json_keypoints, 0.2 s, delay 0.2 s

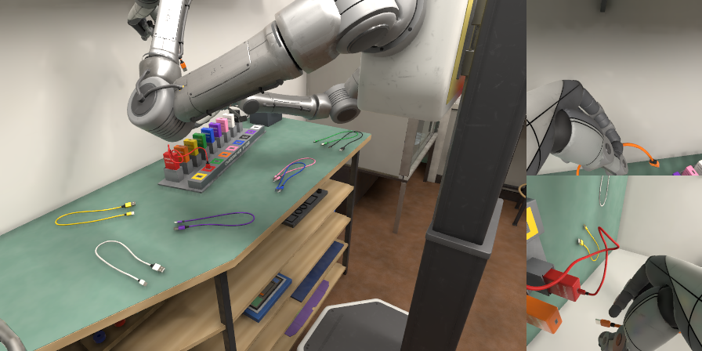R 702 115 1001, 88 12 -45, -16 99 -4, 10, tips 15 32 134, 16 70 136, 7 47 80, -11 43 71. L 716 113 1266, 9 -57 -82, -99 -17 1, 0, tips 19 -46 123, 20 -57 124, 7 -48 68, -11 -47 60. Base. Camera -137 770 1373, 54 -69 -48, -80 -60 -4
{"right": {"points": [595.7, 100.5, 1055.1, 704.0, 100.4, 1001.3, 699.1, 130.4, 1000.0], "thumb": [15.5, 31.6, 134.0], "index": [16.2, 69.8, 135.6], "middle": [6.8, 46.6, 79.8], "ring": [-10.7, 43.4, 71.1]}, "left": {"points": [705.2, 181.5, 1363.8, 706.2, 111.7, 1265.7, 725.9, 115.0, 1265.6], "thumb": [18.8, -45.9, 122.9], "index": [19.6, -57.3, 124.2], "middle": [7.2, -48.2, 68.0], "ring": [-10.7, -47.1, 60.0]}, "base": [0.0, 0.0, 0.000]}

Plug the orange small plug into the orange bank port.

{"right": {"points": [600.7, 103.1, 1053.5, 708.7, 102.9, 999.0, 703.8, 132.8, 997.6], "thumb": [15.3, 31.6, 134.0], "index": [16.1, 68.6, 135.6], "middle": [6.4, 46.6, 79.2], "ring": [-10.7, 43.4, 71.2]}, "left": {"points": [705.5, 181.9, 1363.7, 706.4, 112.0, 1265.7, 726.2, 115.3, 1265.5], "thumb": [23.8, -77.1, 103.0], "index": [26.8, -28.6, 101.3], "middle": [7.2, -47.5, 68.4], "ring": [-10.7, -46.5, 60.3]}, "base": [0.0, 0.1, 0.000]}
